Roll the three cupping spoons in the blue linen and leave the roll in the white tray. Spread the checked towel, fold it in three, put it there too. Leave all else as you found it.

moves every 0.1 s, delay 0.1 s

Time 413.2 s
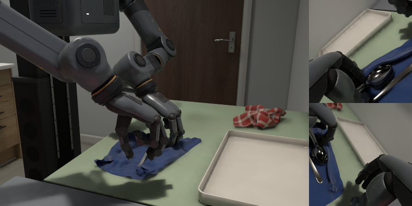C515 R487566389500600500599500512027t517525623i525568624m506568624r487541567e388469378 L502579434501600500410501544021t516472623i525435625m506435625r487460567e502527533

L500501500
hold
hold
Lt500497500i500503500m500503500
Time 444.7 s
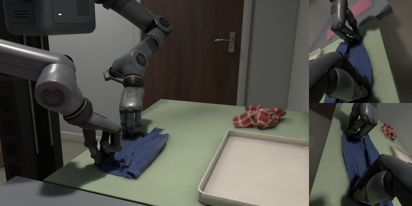C515 R462581412500600500575500566000t515540624i524551625m506545624r487540565e365497394 L475581459500600502498498600000t516461625i524447626m506451626r487460567e500507565

Rr500500497 Lt507459477i498524488m500519487
Rt507535479r500500497 Lt506464479i498521489r500500497
Rr500500497 Lm500516489r500500497
Rr500500497 Lr500500497
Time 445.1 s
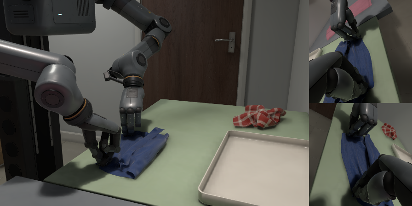C515 R462581412500600500575500566000t515544623i524548624m506544623r487540562e365497394 L475581459500600502498498600000t516455623i524449625m506455624r487460563e500507565

Lr500500497
Rr500501497 Lr500500497
R501498500500500501500 L502498499
R503490501501500502500 L504489497500500502500r500499498
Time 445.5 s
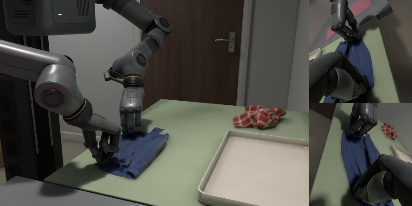C515 R462581412500600500575500566000t515543623i524548624m506544623r487541558e365496394 L476581459500600502498498600000t516454623i524449625m506455624r487460559e500507565

R504484503502499503500r500501499 L505481495500500503500r500499498
R504482503502499504500 L505479496500500503500
R503486503501500503500m500486490r500501499 L503484497i498522489r500499499
Rr500501499 Lr500499499
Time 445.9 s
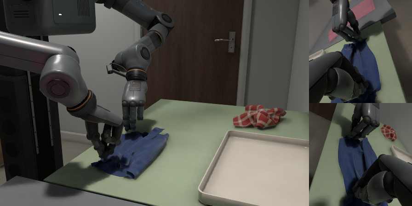C515 R464574413495600502575502566000t515543623i524548624m506544623r487542557e367494392 L477573457496600502498498600000t516454623i524449625m506455624r487459557e504502564

R500499500 Lr500499499
Rt501499501i500503501m500507502r500499503 L500500500t501503501i500500499m500494501r500500503
R500500500r500498506 Lr500501506
Rt502498500i500503500r500498508 Li500501499m500495501r500502507
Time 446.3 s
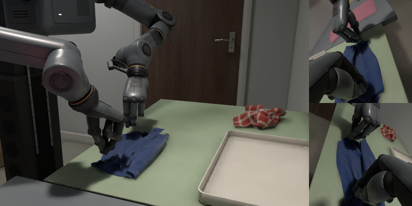C515 R464574413495600502575502566000t516543623i524550625m506547624r487542558e367494392 L478572457496600502498498600000t517455623i524447625m506452624r487458558e504501564

Rm500504501r500499506 Lt501491496i499507497m500502498r500501502
Rt501502498i500499499m500502500r500500504 Lt501488495i499509497m500504498r500500497
Rt502513495i499493497m500497498r500500497 Lt501492497i499507498m500502499r500500497
Rt501507497i500495498m500498499r500500497 Lt500497498i500505499m500501500r500500497
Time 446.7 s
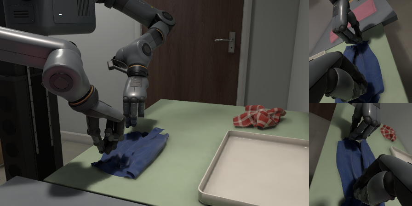C515 R464574413495600502575502566000t517542623i524553625m506551624r487541565e367494392 L478572457496600502498498600000t517455622i524446625m506451624r487459561e504501564

Rt501502499i500498499m500500501 Lt500502500i500502499m500498501r500499497
Rr500500497 Li500502499r500499500
Rr500501498 Lt500500499i500502499r500500502
R500500501500499500500t501501500i500499500m500501500r500501499 L500500500500501500500t500500499i500501500m500497501r500500503
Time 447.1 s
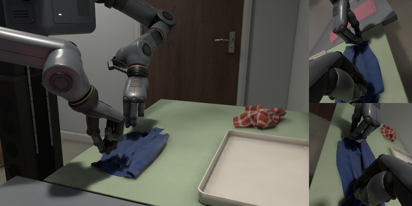C515 R464574413495600502575502566000t517542622i524553625m506550625r487540561e367494392 L478572457496600502498498600000t517457623i524446625m506451624r487459558e504501564

R499500501500495499500t500493501i501507501m500508501r500500502 L499501501500504500500t500508501i501494501m500490502r500501504
R499500502500491499500t500482501i501512501m500514500r500499505 L499502502500508499500t500518501i501487501m500481502r500501505
R500501503499487498500t500478501i502517501m500519501r500500506 L499503502500512498500t500522501i502483501m500480501r500501505
R499501504499484498500i501515500m500516500r500500505 L498503502499515498500t500516500i502484500r500500504
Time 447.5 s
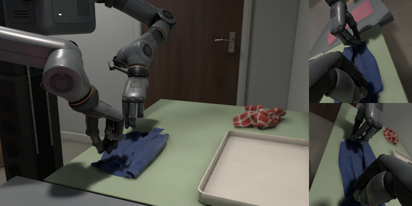C515 R464574414496600501568502573012t517533623i525561626m506560625r487540563e369494391 L477573457497600502507498600012t517467623i525438626m506438626r487460564e506498563

R498501504499483498500t500492500 L498503503499516498500i501492499m500494499
R499501504499485498500 L498503503500514499500t500502500
R499501503500488499500 L498502502500510499500
R500500502500492500500 L499501501500507499500i500501500
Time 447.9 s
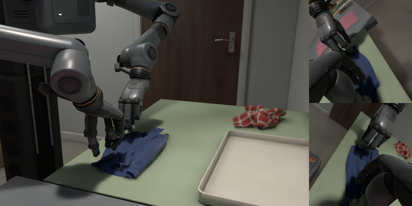C515 R463574416499600499549501587036t517521624i526573625m506573625r487541567e372495391 L477574458500600502528498596034t517479623i526428625m506428625r487460567e509492560

Rt500501500i500499499m500499499
Lt500499500i500501499
hold
hold
R499508501 L498507500
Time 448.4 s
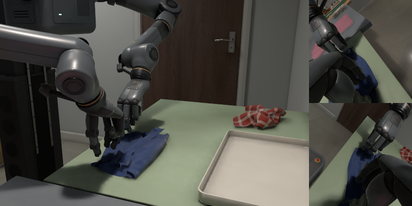C515 R464574416499600499545501589034t517521624i526572625m506572624r487541567e373496390 L477574459501600502532498595033t517478623i526429624m506428625r487460567e509491559

R499516501500500499500 L497515500
R499517500 L498516500
R500513500 L499512500
R500507500 L500507500
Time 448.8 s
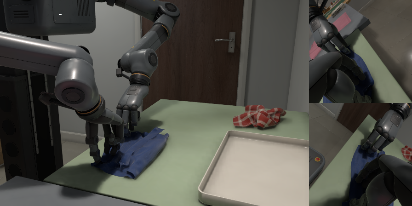C515 R463579416500600500545500589034t517521624i526572625m506572624r487541567e373498392 L476579459501600502532498595033t517478623i526429624m506428625r487460567e508494558

Lm500501499
Lt500496500i500501500m500503499r500500499
R500502500 Lt501492499i500503500m500505499r500500497
Lt501489498i500505499m500505499
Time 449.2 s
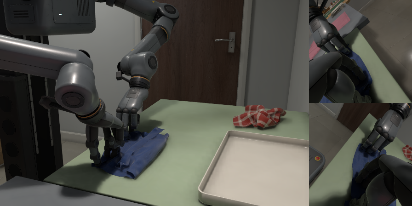C515 R463581416500600499545501589034t517521623i526572624m506572624r487541567e374499392 L476581459501600501532498595030t517476623i526429624m506430624r487460566e507495558

Lt500492498m500504499r500500497
Lt500497500i500503500m500502500r500500497
L500501500t499503501i500500501m500500501r500500497
R500503500499500501500 L500502500r500500497
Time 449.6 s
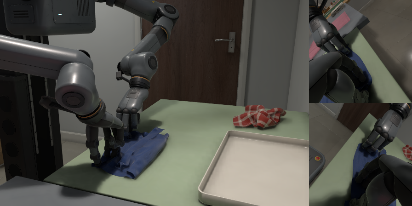C515 R463581416500600499545501589034t517521624i526572624m506572624r487541567e374499392 L476581459501600502532498595017t517468622i525433624m506435623r487459563e507495558

L500504500m500500501r500499499
L500505500r500499501
Ri500501501 L501505501500500500500i500499500r500500502
Lr500500502
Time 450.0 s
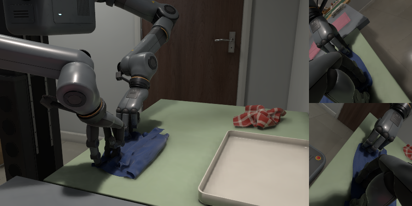C515 R463581416499600498545502589034t517521624i526571624m506572624r487541567e374499392 L476581458501600501532499595020t517471623i525435624m506435624r487459561e507496558

Lt500501501r500501502
Lt500502501i500499501r500500502
hold
Ri500502500
Lr500500501
L501505501t500501500
R499503500500500500500t499501500i500502501
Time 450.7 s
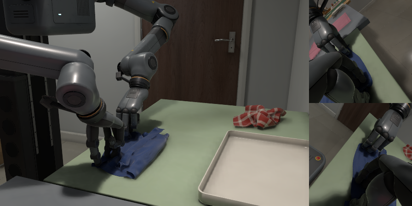C515 R463581416500600498545502589034t517521624i526571624m506572624r487541567e374499392 L476581458501600500532499595020t517471623i525435624m506435624r487459565e507496558

hold
R500504499501500500500i500503501
Rt500501500 Lr500500501
hold
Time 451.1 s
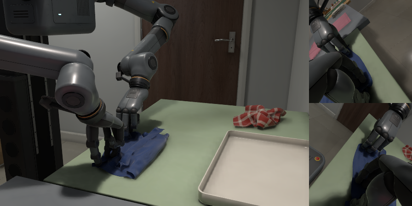C515 R463581416500600499545500589033t516522624i526572625m506572624r487541567e374499392 L476581458501600500532500595020t517471623i525435624m506435624r487459565e507496558

R500504500
hold
Rt501500500
hold
Ri500503500
Ri500501500
Rt500505500i500495500m500496500 L501505500t501492498i500503499m500505498r500500499
R500504501 L500505499t502479493i499510497m500511496r500500497
R501504502 L500504499t504467487i499516495m500516493
R501504502t500504500i499494500m500496501 L500504499501500500500t504472487i499516495m500514494r500500497
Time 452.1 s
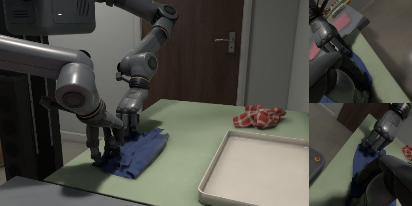C515 R463581417500600499545500589029t516524624i526570625m506569624r487541567e374500392 L475581458501600500532500595009t517464621i525437623m506439623r487459565e507496558

Rt500504500i499494500m500496501 L500503498i499514495r500500497
R501503502i499494500m500495500 L500504498t503480490m500509496
Rt501504500i499493500m500494500 L500505497i499515495m500510496r500500497
R501504501t501504500i499493500m500494500 L500505497t503479489i499516494
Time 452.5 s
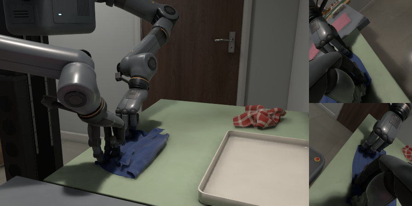C515 R464581418500600499545500589019t516528624i525563625m506564625r487541567e374500392 L475581457500600500532499595000t518454619i525440623m506446621r487459561e507496557

R501504501t500504500i499493500m500495500 L500504498t503478488i499517494m500511495r500499497
R501504501t500504500i499493499m500494499 L500505498t503477488m500511495
R501504501t500505500i499493499m500494499 L500505497i499517494
R500504501t500505500i499493500m500495500 L500504497i499517493m500511494r500499499
